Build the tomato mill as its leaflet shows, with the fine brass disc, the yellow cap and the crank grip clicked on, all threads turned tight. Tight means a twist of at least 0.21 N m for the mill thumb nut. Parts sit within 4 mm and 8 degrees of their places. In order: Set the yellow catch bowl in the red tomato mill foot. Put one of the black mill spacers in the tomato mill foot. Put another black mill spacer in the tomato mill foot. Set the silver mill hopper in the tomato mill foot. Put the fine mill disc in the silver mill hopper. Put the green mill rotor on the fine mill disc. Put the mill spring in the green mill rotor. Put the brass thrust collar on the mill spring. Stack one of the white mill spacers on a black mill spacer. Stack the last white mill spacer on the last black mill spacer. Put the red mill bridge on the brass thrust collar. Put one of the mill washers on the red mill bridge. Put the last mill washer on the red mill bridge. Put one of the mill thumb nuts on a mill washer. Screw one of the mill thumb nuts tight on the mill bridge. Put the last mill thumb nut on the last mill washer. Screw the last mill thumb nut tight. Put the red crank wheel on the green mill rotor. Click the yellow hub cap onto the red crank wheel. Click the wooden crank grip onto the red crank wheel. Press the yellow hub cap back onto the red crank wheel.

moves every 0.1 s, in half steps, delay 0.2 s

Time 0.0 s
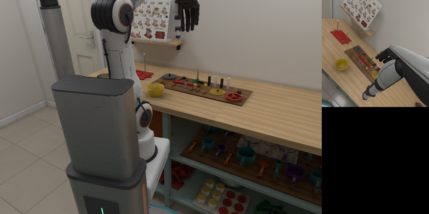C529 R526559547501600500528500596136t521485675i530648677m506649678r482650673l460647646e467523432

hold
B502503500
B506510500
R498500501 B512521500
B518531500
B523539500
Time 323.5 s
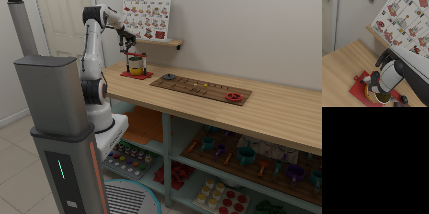C529 R436618685502600502536497593022t523534656i524594656m509562605r486557594l470555584e422541549

Rt501508498
R503496497t499507498
R495496483
R488496466t498505498
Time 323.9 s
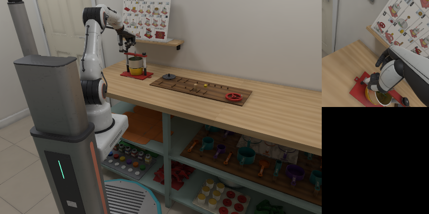C529 R435618686502600503536497593018t527539655i524594656m509562605r486557594l470555584e422541550

R488494455t498502499
R493496457t498497501
R505498476t499495502
R518500492
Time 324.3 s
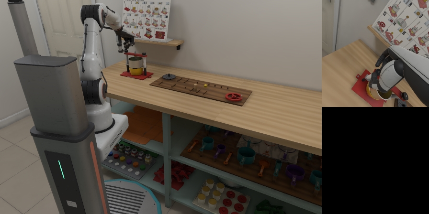C529 R433618680502600503536496593012t525544653i524594656m509562605r486557594l470555584e421537544

R526502495i501494498
R527500493t500499500i501494498
R525500487i500493498
R525500483i500493498
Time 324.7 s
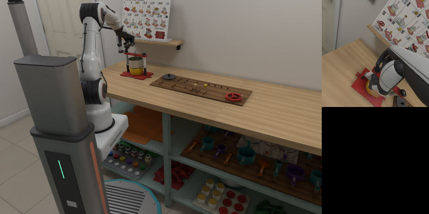C529 R434618678502600503536496593019t524540655i524599658m509562605r486557594l470555584e422536542

R522502475i500492498
R516504476
R517502499
R521502524i500494499
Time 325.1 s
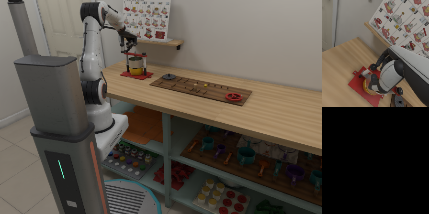C529 R439617676502600503536496593018t524539655i524596656m509562605r486557594l470555584e423535540

R520502537i500499500
R511498537i499502501
R497498519i499504501
R485498500
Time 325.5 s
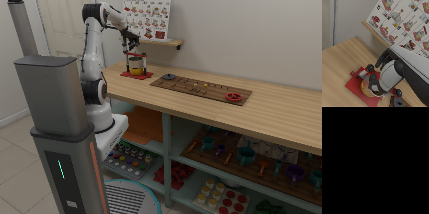C529 R443618680502600502536497593015t524539655i525590656m509561605r486557594l470555584e424538544

R477496492t501500500
R475496497
R476498506t503500500
R479500511t502501500
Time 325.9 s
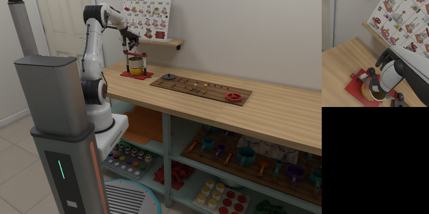C529 R440618682502600502536497593018t522538655i524594657m509562605r486557594l470555584e424539546

R483498516
R489498520t503504499
Rt502505499
hold
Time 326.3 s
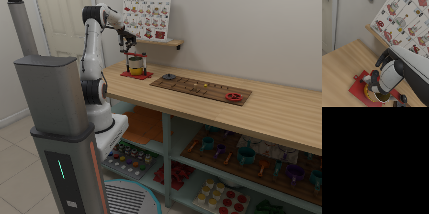C529 R436618684502600503536497593021t524536656i524594657m509562605r486557594l470555584e422540548

R502496499t500507498
hold
R501498497t500507498
R492496486t500508498
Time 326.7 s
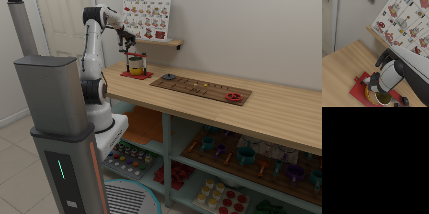C529 R435618686502600503536497593021t525536655i524594657m509562605r486557594l470555584e422541549

R487496473t500508498
R506496469
R530498474t499498501
R529498486t499496501
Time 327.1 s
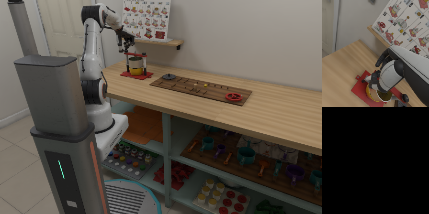C529 R433618682502600503536496593013t525543653i524594657m509562605r486557594l470555584e421539547

R510498493t499495501
hold
hold
Rt501504500i501497500
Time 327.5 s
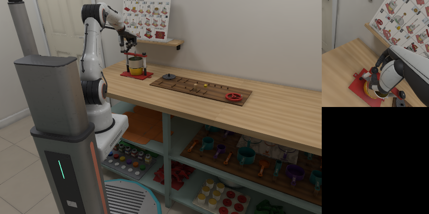C529 R437618680502600503536497593017t524539654i524594657m509562605r486557594l470555584e423537544

Rt501507500i501495500
hold
Rt500503500i500495500
Ri499500500
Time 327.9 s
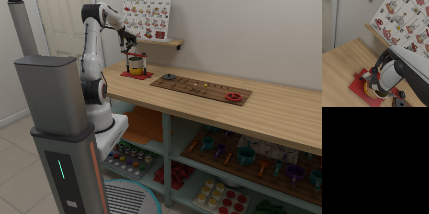C529 R437618680502600503536497593012t525543655i525591657m509562605r486557594l470555584e423537544

R501498497t500499499i500496498
Rt501506496i502490495m500500496r500501496l500501497
Rt501512494i503484492r500500496l501500496
R501498497500502500500t501514494i503483492m500500495r500500496l501501496
R500496496500516500500t502515495i503483493m500500495r500500496l501501496
R500496496500530500500r500500496
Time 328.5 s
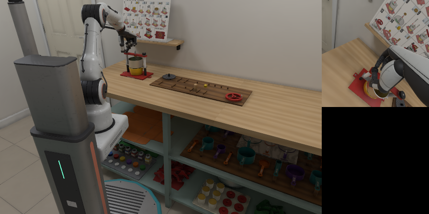C529 R437618680502600503536497593008t525546653i525588656m509562602r486558591l470556582e423538544

R500496496500538500500t502515494m500500496r500500496l500501497
R500498496502538499500m500500496r500501496l500501497
R500498496502538499500m500500496r499501496l500501497
R500498496499538498500t504515493m500500496r499501496l500501497
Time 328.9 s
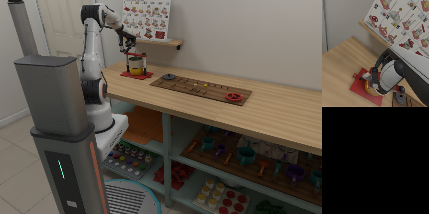C529 R437618680502600502552497585007t523546654i526588656m509562597r486557586l470557578e421539546

R498498496499536498500t505515493m501501496r499501497l500501497
R499498498499532498500
R497498499500528500500m500502498r500502498l500501498
R497498499500528500500
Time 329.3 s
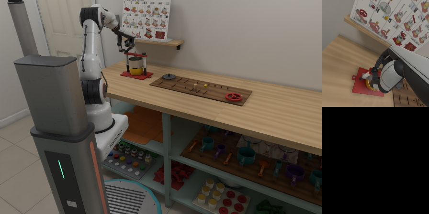C529 R437617680503600502573496568007t521546654i526587656m509562592r486558582l469559574e418542550

R497498499498528501500t508516492i502486493m500501499r500502499
R497498499497528499500
R497498499499528498500
R497498499500528500500
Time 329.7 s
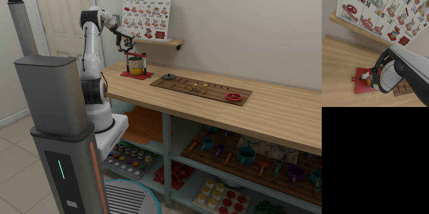C529 R437617680503600501586497551008t520546654i526586656m509564590r486560580l469560572e416546555

R497498499500522500500
R498498501498514501500
R498500501498510501500
R498500501500510500500
